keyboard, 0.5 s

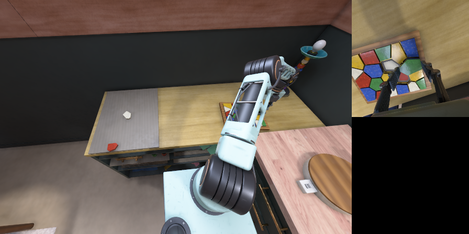R 559 657 533, 0 100 -2, 100 0 -3, 69. Base. Head -6 54. Camera 1540, 0 81 58, 100 0 0

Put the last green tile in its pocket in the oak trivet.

> f7 s1 i1 x8
